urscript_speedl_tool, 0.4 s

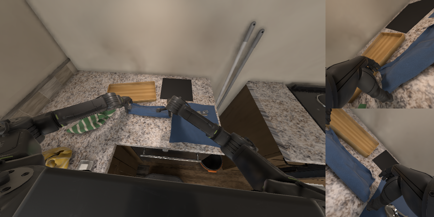R 42 560 389, 0 100 1, -2 -1 100, 71, tips 12 -3 105, 18 81 106, 3 81 106, -10 81 103, -23 81 89. L -218 571 417, 0 100 0, -10 0 -99, 71, tips 12 3 105, 18 -81 106, 3 -81 106, -10 -81 102, -24 -81 89. Base. Head 6 54. Camera 1542, 0 81 58, 100 0 0

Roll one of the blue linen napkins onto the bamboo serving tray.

speedl(in_tool([0.021, -0.009, 0.035, 0.00, 0.00, 0.07]), a=5) # right
rq_move(87) # right
set_thumb([0.002, 0.024, 0.001]) # right
set_index([-0.001, -0.015, 0.001]) # right
set_middle([0.001, -0.010, 0.000]) # right
set_ring([0.000, -0.004, 0.000]) # right
set_little([0.000, -0.003, 0.000]) # right
speedl(in_tool([-0.002, 0.002, 0.026, 0.01, -0.01, 0.00]), a=5) # left
rq_move(31) # left
set_thumb([0.000, 0.000, 0.000]) # left
set_index([0.000, 0.000, 0.000]) # left
set_middle([0.000, 0.000, 0.000]) # left
set_ring([0.000, 0.000, 0.000]) # left
set_little([0.000, 0.000, 0.000]) # left
set_base([0.000, 0.000, 0.000])
set_head([0.00, 0.00])
